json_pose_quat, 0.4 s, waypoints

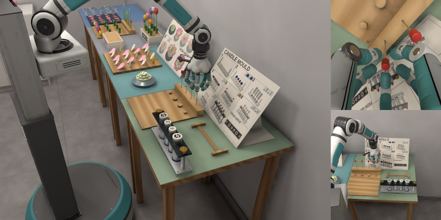R 585 -316 131, 0 0 -100, 89 -45 0, 32, tips 0 -23 147, 23 -8 147, 14 20 146, -15 20 147, -22 -7 146. Camera -178 -1219 799, 45 69 -56, 84 -54 0
{"arm": {"position": [0.585, -0.316, 0.131], "rotation": [0.002, -0.852, -0.524, 0.001], "gripper": 0.032, "thumb": [0.000, -0.023, 0.147], "index": [0.023, -0.008, 0.147], "middle": [0.014, 0.020, 0.146], "ring": [-0.015, 0.020, 0.147], "little": [-0.022, -0.007, 0.146]}}

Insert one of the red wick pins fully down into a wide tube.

{"arm": {"position": [0.586, -0.316, 0.130], "rotation": [0.000, -0.855, -0.518, 0.002], "gripper": 0.018, "thumb": [0.000, -0.015, 0.147], "index": [0.016, -0.005, 0.147], "middle": [0.010, 0.014, 0.147], "ring": [-0.010, 0.014, 0.147], "little": [-0.016, -0.006, 0.146]}}
